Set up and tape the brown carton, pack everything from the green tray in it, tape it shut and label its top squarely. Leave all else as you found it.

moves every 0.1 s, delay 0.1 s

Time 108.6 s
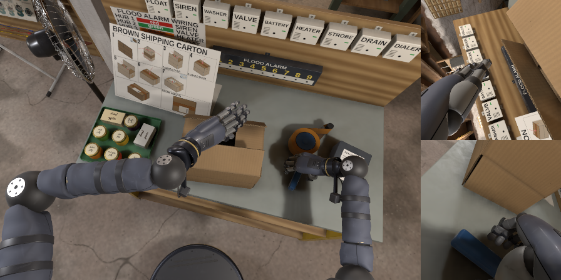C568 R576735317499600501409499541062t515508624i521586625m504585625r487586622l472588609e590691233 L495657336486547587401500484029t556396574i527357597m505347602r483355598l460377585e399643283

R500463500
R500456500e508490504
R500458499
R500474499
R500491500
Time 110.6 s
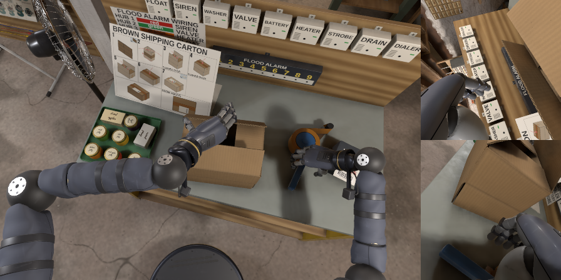C568 R578715315499600501409499542062t515508624i521586625m504585625r487586622l472588609e594686233 L496657336487547587401500485096t516512623i521395624m504393625r487393622l472395602e400643284

R502500499 B500500453
L503500499 B500500443
B500500435
R500500499 B500500430
L500499499 B500500427
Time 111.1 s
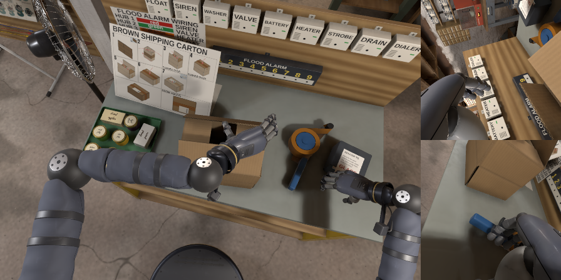C568 R601715292499600501420499559062t515508624i521586625m504585625r487586622l472588609e600686211 L526657329505547588400500506096t515512623i521394624m504393625r487393622l472396602e418643296

R500499499 B500500427
B500500429
B500500435
R499500500 B500500443
L498500501 B500500453
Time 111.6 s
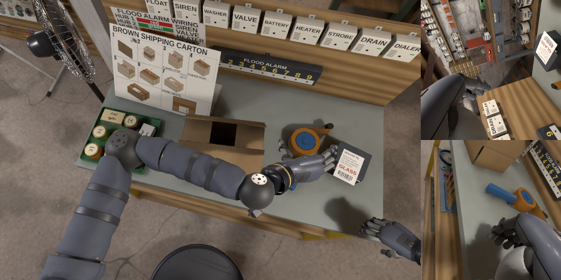C568 R623715256499600501438498578062t515508624i521586625m504585625r487586622l472588609e600686177 L560657311528547584405500532096t515512623i521394624m504393625r487393622l472396602e448643308

B500500465
R499499502 B500500479
hold
R499500502 L498500502
hold
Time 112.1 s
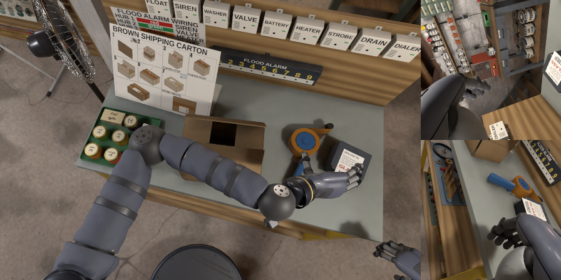C568 R628715242499600501446498584062t515508624i521586625m504585625r487586622l472588609e597686164 L570657303536547581408500540096t515512623i521394624m504393625r487393622l472396602e461643311

hold
hold
hold
hold
hold
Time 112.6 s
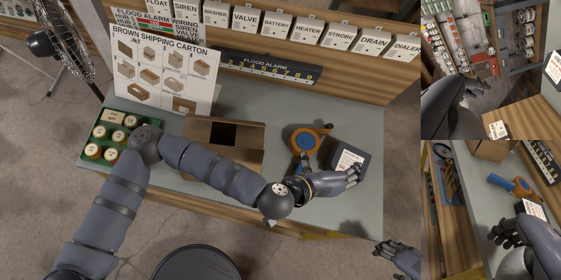C568 R628715243499600501445499584062t515508624i521586625m504585625r487586622l472588609e598686164 L570657304535547581408500540096t515512623i521394624m504393625r487393622l472396602e461643311

hold
hold
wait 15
R498498502500501502500 L498502499t500498501i500501501m500501500r500501500
R493491515500506514500 L491514492500500499500t500485502i500514502m500510500r500509500l500507504
R486483528500511527500 L484528484499501498500t500483502i500517502m500512500r500512500l501509505
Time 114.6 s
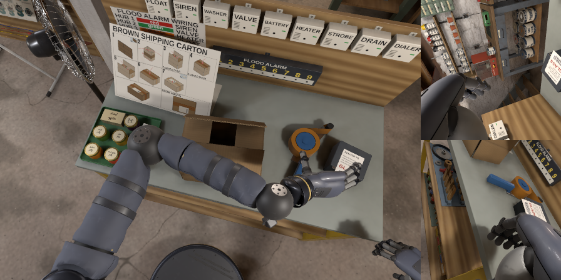C568 R627715244496600501447497585062t515508624i521586625m504585625r487586622l472588609e598686165 L569658303536547581408500540096t515512623i521395624m504394625r487394622l472396602e461643311

R482479536500514533500 L484539483499501498500i500513500m500512500r500512500l501509504
R480478539500515536500 L487544487500501499500t500491499i500509499m500512500r500512500l501510504
R479478539500516538500 L493548491500502500500t500491500i500509500m500512500r500512500l500508503
R478477539500516539500 L499551496500503500500t500495500i500505500m500512500r500511500l500509502e491529493
R477478540501516540500 L504553503501503500500t500495500i500505500m500505500r500505500l500505500e492526493
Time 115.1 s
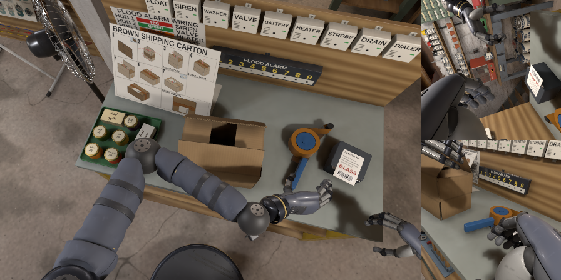C568 R614702265436576511484472595062t515508624i521586625m504585625r487586622l472588609e597690182 L563681296539547579410503543060t515490625i521417626m504414625r487415622l473411609e455659310

R476479540501517539500 L507553509501503501500t500501500i500501500m500499500r500503500l500504499
R475480539500517538500 L508551513500503501500t500492500i500505500m500501500
R475480537500516537500 L509547514500503501500t500498500i500501500m500502500l500501500
R476482534500514536500 L509544514500503501500t500494499i500504499
R479484530500513532500 L508539513500503501500t500502500i500498500
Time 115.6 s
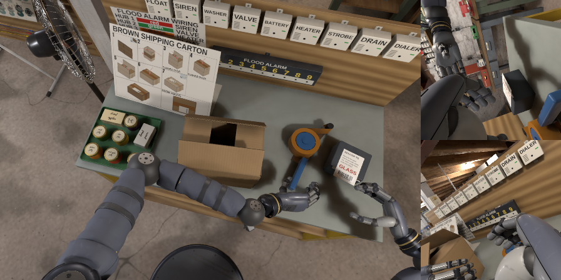C568 R600688287408517536532478592062t515508624i521586625m504585625r487586622l472588609e583702193 L567708302542547578412501547050t515485625i521421625m504419625r488419622l473417609e452672305

R487490518500508519500 L504524508i500498500
R495497506500503506500 L501507503500501500500
hold
hold
R500500499500500500500
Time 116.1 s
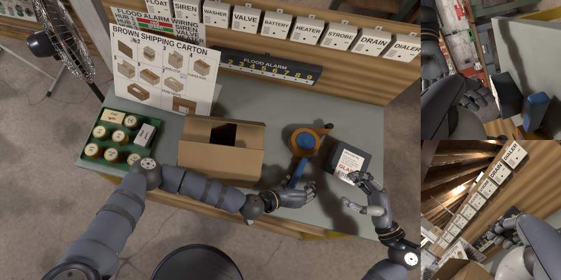C568 R596684294411495545545487588062t515508624i521586625m504585625r487586622l472588609e573708196 L569717305544547577413500550052t515486625i521420625m504419625r488419622l473417609e452677302

L500500500
L500507500t500495500i500505500m500505500r500505500l500505500
R500500500 L501520499e502509493
L501529499t500495500i500505500m500505500r500505500l500505500
L501530500t500495500i500505500m500505500r500505500l500505500
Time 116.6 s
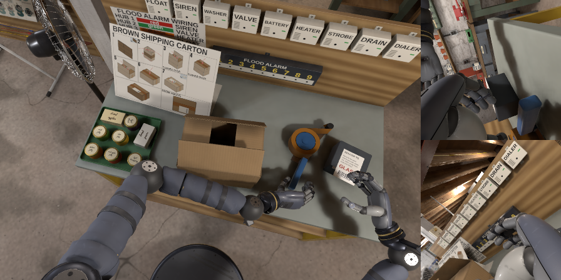C568 R596684294411495545545487588062t515508624i521586625m504585625r487586622l472588609e573708196 L570723305544547577413500550044t515483625i521424625m504424625r488423622l473421609e453679301

L499527501t500495500i500505500m500505500r500505500l500505500
L499523500t500495500i500505500m500505500r500505500l500505500
L500519499t500495500i500505500m500505500r500505500l500505500
L500513499t499495500i500505500m500505500r500505500l500505500
L500508500t499495500i500505500m500505500r500505500l500505500
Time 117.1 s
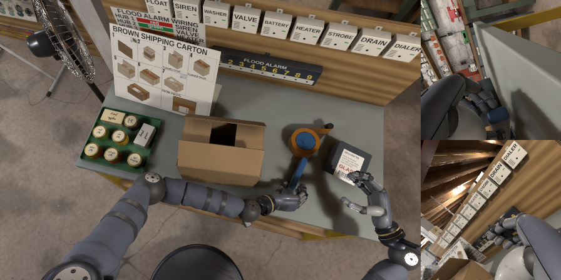C568 R596684294411495545545487588062t515508624i521586625m504585625r487586622l472588609e573708196 L570736305544547577413500550030t516476625i521431625m504431625r488431622l473429609e453687294

Lt500494500i500505500m500505500r500505500l500505500
Lt500494500i500505500m500505500r500505500l500505500
Lt500494500i500505500m500506500r500505500l500505500
Lt500492498i500503499m500502499r500505500l500505500
Lt502478492i499510496m500505497
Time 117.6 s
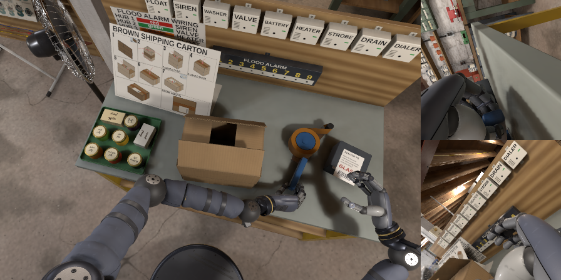C568 R596684294411495545545487588062t515508624i521586625m504585625r487586622l472588609e573708196 L570737305544547577413500550019t515471625i521437626m504437626r488439622l472437609e453688293

Lt504466484i499517493m501509495
Lt505464482i499520492m501511495r500505498
L500490500497499501500i499521492m501513495r501507497l500501500
L500474500491499504500
L500463502488500506500t504466483e508455530
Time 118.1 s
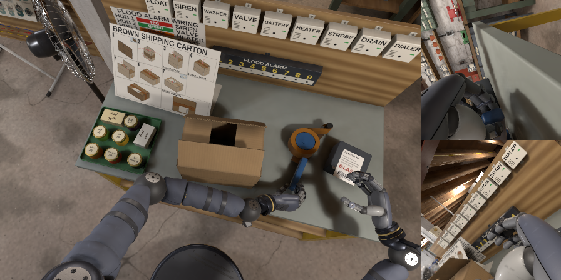C568 R596684294411495545545487588062t515508624i521586625m504585625r487586622l472588609e573708196 L570734305543550575413501549016t516467624i521436625m504437625r487441622l472440609e453687294

L500461501487500507500t502465483m500511496r500504498e509449529
L500462501486499507500e508451523
L500463500486499506500t499465483i500522492r500500501e507454518
L500463501487499505500t498465483m500508497r500501500e507452515
L501464502487499506500e507453511
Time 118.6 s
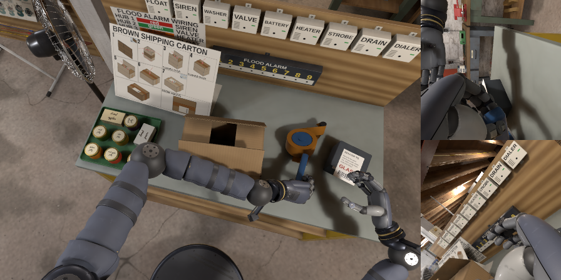C568 R596684294411495545545487588062t515508624i521586625m504585625r487586622l472588609e573708196 L570715305536572560413503548015t519467624i521436625m504439625r488445620l472440609e457662308

L501461502484499507500
L501457502481498507500e505459505
L501453503479497508500t497465483m501509496r500501500e502479502
L501453503477496509500e505490499
Re500500500 L501455503476496509500
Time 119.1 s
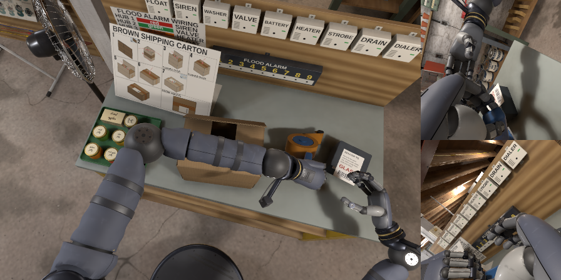C568 R596684294411495545545487588062t515508624i521586625m504585625r487586622l472588609e573708196 L570693305524591533410508543015t518467624i521436625m504438625r488446620l472440609e459642312

L502460502476495508500
L502466502476494508500
L502472503477494508500t501466484m501512495
L501478503478493508500
L501483503480492508500
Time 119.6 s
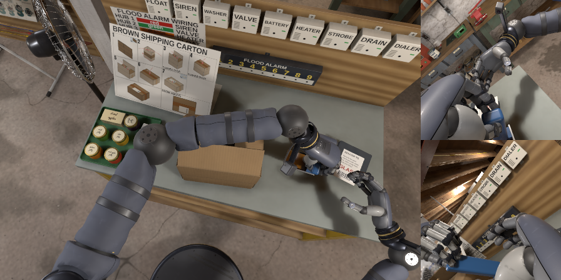C568 R596684294411495545545487588062t515508624i521586625m504585625r487586622l472588609e573708196 L570674306508599491405510530016t513467624i522437625m504435626r488447620l472440609e465638310

L501487503481491509500t504466484i498520492m500514494e515494493
L501492503482491509500e515495493
L500495503484491508500e512497495
L500498502488490507500t507466484r500499501
R493499503 L499499502492491505500
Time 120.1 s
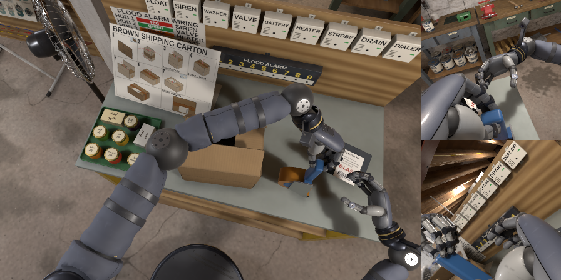C568 R596684294411495545545487588062t515508624i521586625m504585625r487586622l472588609e573708196 L570669306498591458401502511016t511467624i520438625m504435626r488447620l472440609e473637306

R470499514 L499499501497494502500
R453500521
R466500515 L498500500500500500500
R489499505
Lt508465483m500515493r500498501
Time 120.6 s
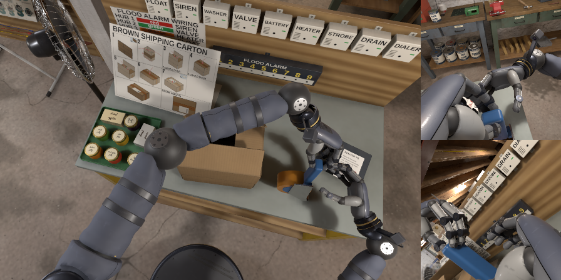C568 R582684301411495545545487588062t515508624i521586625m504585625r487586622l472588609e566712197 L570669306499588453400500504016t512467624i520438625m504435626r488447620l472440609e472637306

hold
hold
R499500500
L498499500
R499500500
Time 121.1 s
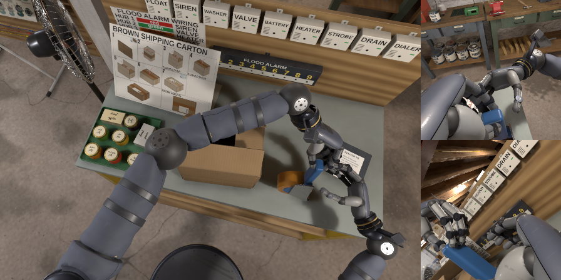C568 R582684300411495545545487588062t515508624i521586625m504585625r487586622l472588609e566712197 L570669306498588453400500504016t513467624i520438625m503435626r488447620l472440609e472637306

hold
L500499499500500501500t508465484
hold
R499499500
R490499503498504498500
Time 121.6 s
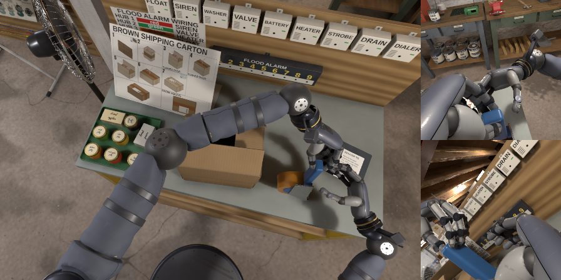C568 R582684300411495545545487588062t515508624i521586625m504585625r487586622l472588609e566712197 L570669306498588453400500504016t513468624i520438625m503436625r488447620l472440609e472637306

R476498507495509495500
R468497511496509495500
R468497515e493499495 Lt509465483m501514494
R471500518e498497500
R472502518e498499504
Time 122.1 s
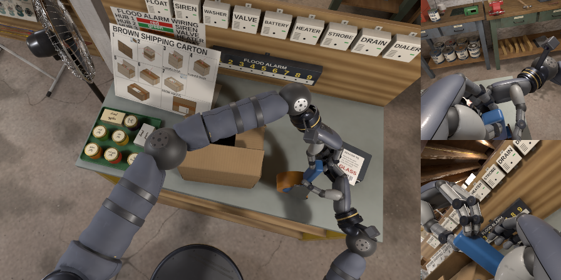C568 R569683307416502554553488584062t515508624i521586625m504585625r487586622l472588609e561713194 L570669306498588453400500504016t514468624i520437625m503436625r488447620l472440609e472637306

R476501516e502500503 L500500500
R483500511e504498502 Lt506464483m501512495r500499500
R487500508
R488500507
R491500505 Lr500501500
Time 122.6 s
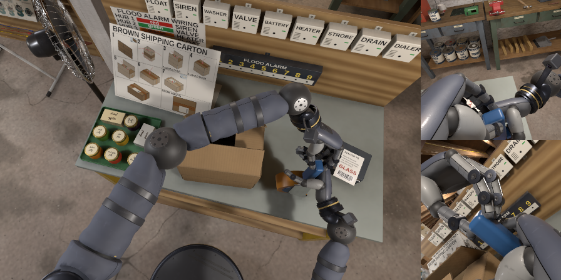C568 R558684314416502554553488584062t515508624i521586625m504585625r487586622l472588609e561713196 L570669306498588453400500504016t515468624i520437625m504437625r488446620l472440609e472637307

hold
hold
Ri500499500m500499500r500499500l500499500
Ri500488500m500490501r500488500l497494501 Lr500499500
Ri502493502m499493503r498490502l498485502
Ri502484498m500485496r499485498l499485502
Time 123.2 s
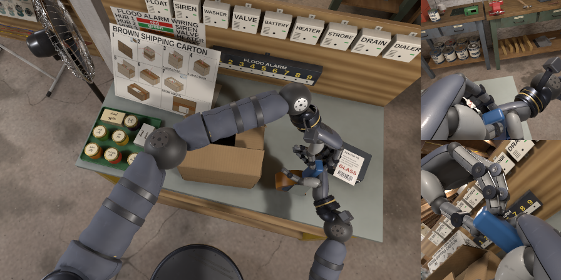C568 R557684315416502554553488584060t515508624i521583626m504583626r487583622l472586610e560713197 L570669306498588453400500504016t515468624i520438625m504437625r487446620l472440609e472637307

Ri501484497m501485496r500485497l500485501 Lt506465483r500501500
Ri500484497m501485495r501485496l502486499
Ri499485495m501486494r502486495l503486498
Ri498486494m500487493r502487494l503487497
Ri498486494m500487493r502487493l504488496 Lt505465483r500499500
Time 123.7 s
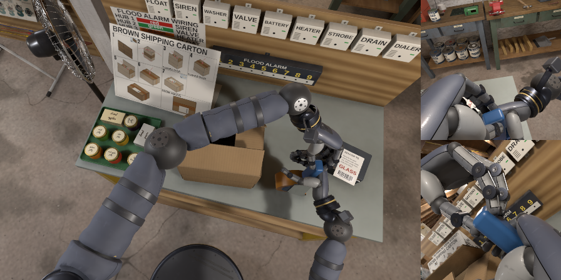C568 R557684315416502554553488584037t515508624i523559623m505561621r487560618l472561611e560713197 L570669306498588453400500504016t515468624i520438625m504437625r487447620l472440609e472637307

Ri498487493m500488492r501488492l505488496
Ri498488492m501489491r501488492l505489495
Ri499488491m501489490r501489491l505489494
R499500500499501500500i499491492m502490490r501490491l505490493
Ri499492492m500491489r501491490l504490493
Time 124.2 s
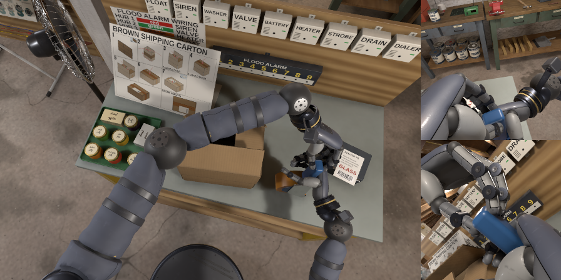C568 R557684315416502554553488584016t515508624i520538610m506541607r490540606l478543604e560713197 L570669306498588453400500504016t515468624i520438625m504437625r487446620l472440609e472637307

R500500499i500494492m500492489r502492490l504491492
Rm499493489r502492489l504491492
Ri500499496m500494489r501493489l504492491
Ri499501497m500497491r501494489l505493490
Rm500499493r500497491l506495491
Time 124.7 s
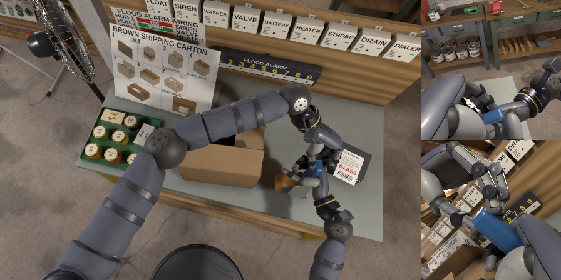C568 R557684315416503554553489584006t515508625i519529600m505528590r492526590l481529592e561713197 L570669306498588453400500504016t515468624i520438625m504437625r487446620l472440609e472637307

Rm500501495r500499493l506498493
Rm500501495r500500495l505502497
hold
hold
hold
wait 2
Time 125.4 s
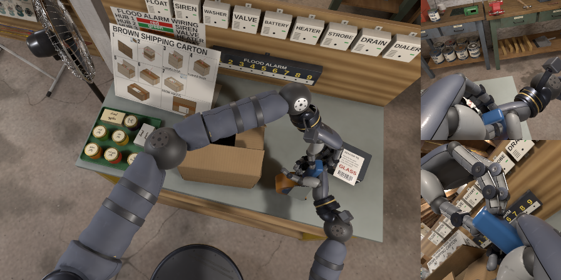C568 R557684315416503554553489584007t515507624i518530598m506528580r493524579l484526584e561713197 L570669306498588453400500504016t514468624i520438625m504437625r487446620l472440609e472637306

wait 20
Lt505472488i501516494m500509496
Lt504479493i501512496m500507497r500499501
Lt503484495i501509497m500506498
Ri500500499m500502496r499501496 Lt503487496i499506498m500505498r500498501
Rl503502500 Lt502488497i499505499
R500500500500500500500i500501498m500502496r499501496 Lt502490497i499504499m500504498
Rm500502496r499501496l503502499 Lt502491498m500504499
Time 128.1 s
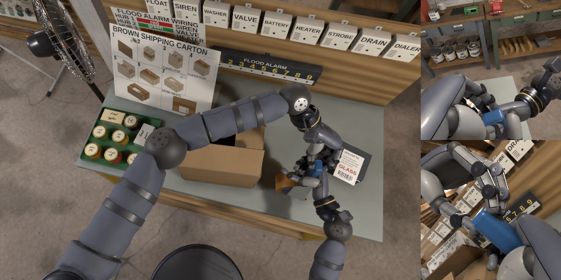C568 R557684315416503554553489584008t515507624i518530597m506530576r492525576l483526584e560713196 L570669306498588453400499504017t515470625i522438625m504437625r487444621l472440609e472637306

Rm500502496r499502495l503502499 Lt502491498i500503499m500503499
Ri499500499m500503496 Lt502492498
hold
Li500502499
Lt502492498
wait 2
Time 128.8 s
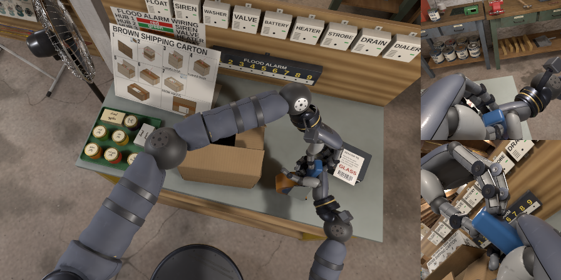C568 R557684315416503554553488584010t515507624i517531595m506534570r491528571l483528583e560713197 L570669306498588453400499504019t515471625i521437625m503437625r487444621l472440609e472636306

Lt502493498i499502500
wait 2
Ri502499495m500503497r500502496l501500496
Ri502497494
Ri502497493m500503497r500502496
Ri503497492m500503497r500502496
Ri502498494m500503496r499502496l502500501
Rt500501500i501499497r499503496
Rt500502500m500502496r499503496
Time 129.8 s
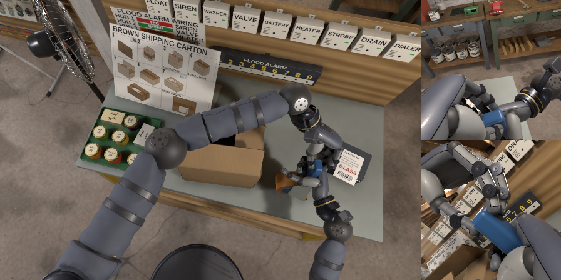C568 R557684315416503554553489584010t515508624i521527584m506537567r491531565l482528580e560713197 L570669306498588453400500504019t514470624i521437625m503436625r487444621l472440609e472637306

hold
Rm500503497r500503496
hold
Rm500503497r500502496
Rt500499500m500503496r500502495
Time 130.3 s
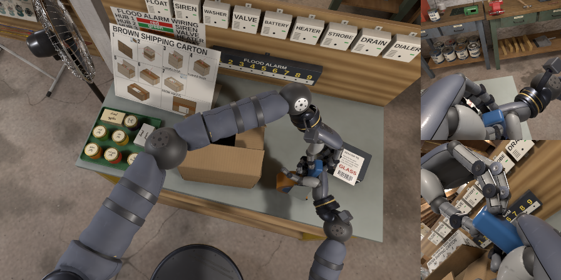C568 R557684315416503554553489584009t515509624i521527583m505538566r491533563l482527581e560713197 L570669306498588453400500504019t514470624i521437625m503436626r487444621l472440609e472637306

hold
Rr499502494
hold
R501499499
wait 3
L499500500t502497499i500501499m500502499
Lt500501500i500501500m500501500
Lt500502500i500499500m500499500r500498500l500498500
Lt500503500i500497500m500497500r500497500l500497500
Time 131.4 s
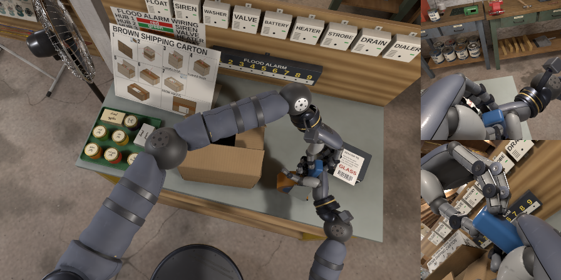C568 R557684315416502554553489584010t515508624i521527583m505539566r490533563l482527581e560713196 L570669306498588453400500504020t514471624i521436625m503435626r487444621l472440609e472637306

Lt500504500i500496500m500496500r500495500l500495500
Lt500508500i500492500m500492499r500488500l499488500
Lt501511500i500489500m500489499r500482500l500486500
L500499499500500499500m500492500l500487500
Lt501505500r500491500l501492500
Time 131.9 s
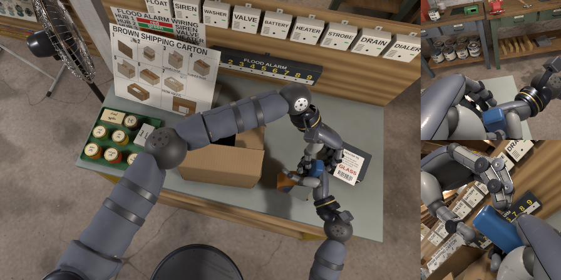C568 R557684315416502554554489584010t515508624i521527583m505539566r490533563l482527581e560713196 L570669306498588453400499504041t514481624i521426625m503424625r487428621l472426609e472637306

Lm501500500
hold
hold
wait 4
L500494502
L500485507
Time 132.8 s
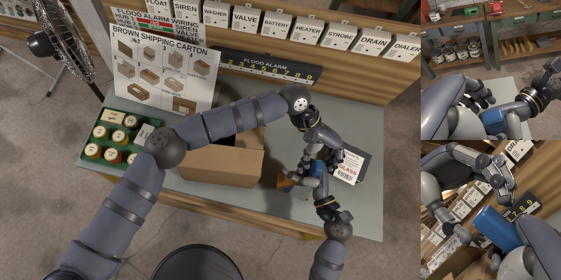C568 R557684315416502554553489584010t515508624i521527583m505539566r490533563l482527581e560713196 L570669306498588453400500504046t515484624i521423625m504423625r487422621l473420609e472637307

L500479511
L500478511
L489478513
L469479516
L466484515
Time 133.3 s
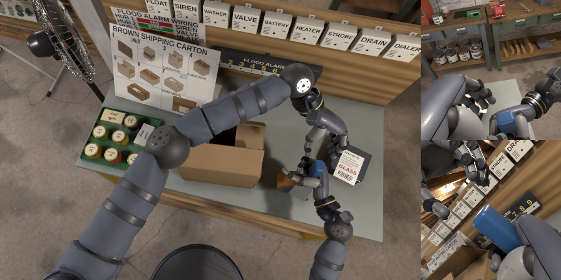C568 R557684314416502554554489584010t515508624i521527583m505539566r490533563l482527581e560713196 L567658312498588453400500504046t515484624i521423625m504423625r487422621l473420609e474631305

L480493507
hold
L502500498
hold
hold
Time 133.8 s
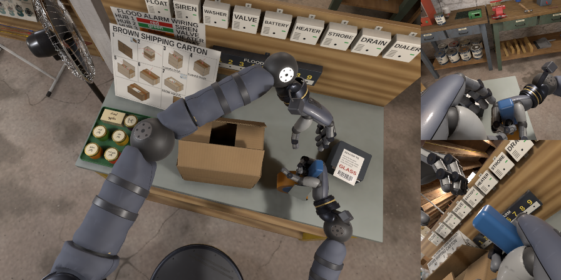C568 R557684314416502554554489584010t515508624i521527583m505539566r490533563l482527581e560713196 L560655315498588453400500504046t515484624i521423625m504423625r487422621l473420609e466631309

hold
hold
hold
hold
R500493499 L485493505
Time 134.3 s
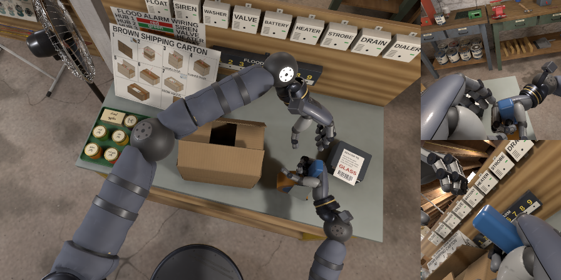C568 R557684315416502554553489584010t515508624i521527583m505539566r490533563l482527581e560713196 L560655315498588453400500504046t515484624i521423625m504423625r487422621l473420609e466631309

R500487500 L469487512
R498484500 L462484515e469492510
R497485500 L465486513
R499490499 L479491507
hold
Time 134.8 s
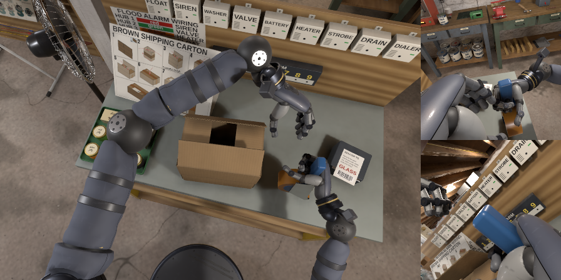C568 R556678315416502554553489584010t515508624i521527583m505539566r490533563l482527581e562712198 L544649322499588453400501503046t515484624i521423625m504423625r487422621l473420609e454628313

R502499499499500499500
hold
L499500500
hold
hold
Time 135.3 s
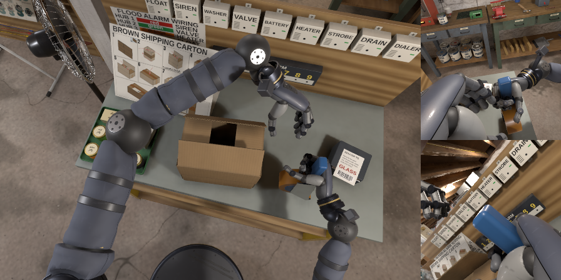C568 R557678315416503554553489584010t515508624i521527583m505539566r490533563l482527581e563712198 L544649322498588453400500504046t515484624i521423625m504423625r487422621l473420609e453628313

hold
R500499500
hold
hold
hold
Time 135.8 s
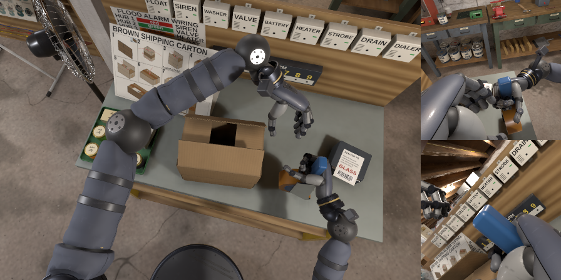C568 R557678315416503554553489584010t515508624i521527583m505539566r490533563l482527581e563712198 L544649322498588453400500504046t515484624i521423625m504423625r487422621l473420609e453628313

Lt504498501i500496500m500499500
Lt529483498i501480499m500487502r500495501l500499500
Lt549461486i503459491m499461500r499480501l497492499
Lt548442468i505444476m500440488r497457494l493479493
Lt520434456i504455474m500442477r496445480l490466483
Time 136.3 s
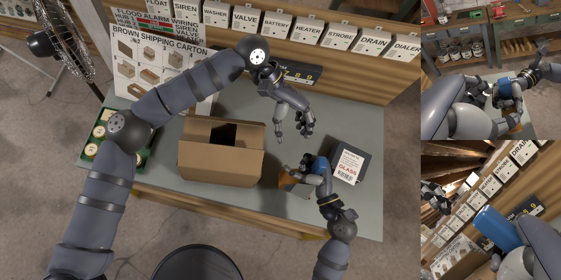C568 R557678315416503554553489584010t515508624i521527583m505539566r490533563l482527581e563712198 L544649322498588453400500504051t555460619i523393621m504396628r487409623l471415609e453628313

Lt492446461i502478484m501464477r496457477l491468480
Lt484468476i501494494r498477483l495482486
Lt489488491i501497496m500494494r499491491l498492493
Lt494497499l499495495
R502489497496498498500 L502506504505495499500m500499499r500498498
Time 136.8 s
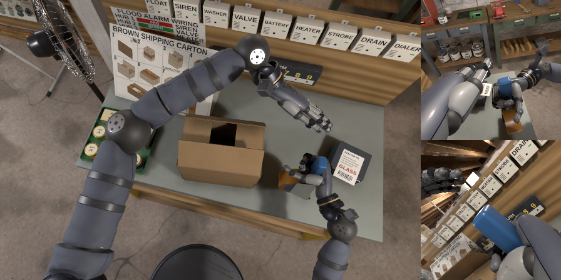C568 R557678315416503554553489584010t515508624i521527583m505539566r490533563l482527581e563712198 L544649322498588453400500504029t558396573i527358599m504347602r482356599l461379588e453628313

R507471494489496496500 L507518513514485497500
R512455491482495493500 L509525518521479494500
R515447489479494492500 L506525517524479492500
R516443486477497493500 L501521510524481491500
R515440484475501494500 L497517501522484491500
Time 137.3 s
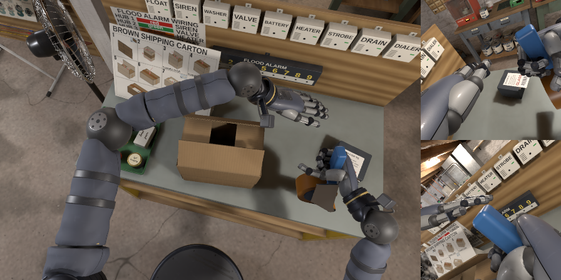C568 R562659310413523544546507588010t515508624i521527583m505539566r490533563l482527581e581701204 L548660330516598485404512475029t555396574i527357597m504347602r482355597l460377585e442629315

R511440484476507495500 L492513490518487491500
R505443485480514497500 L488511480514488491500e477497499
R496448491486519499500 L486510471510488491500e481508500
R488453501494523500500e503459534 L484510465506487492500e488518500
R483457515504524498500m500502498r500503497e493470537 L483510464503486492500e495520500
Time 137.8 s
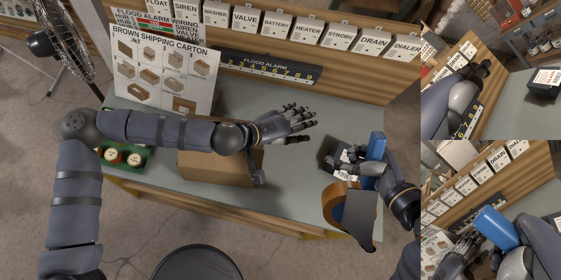C568 R566629304425541552566533568010t515508624i521527583m505539566r490533563l482527581e600672219 L544667322531593518416536459029t555396574i527357597m504347602r482355597l460377585e428629316

R481461529514522495500m500503497e488478535 L483511464502486493500
R482461538521517493500m500503496 L488506473501489495500
R483463540526511491500r500502496 L495503487
R485463539529506490500m501502495r501502495
R487464538529502491500m501502494r501502494
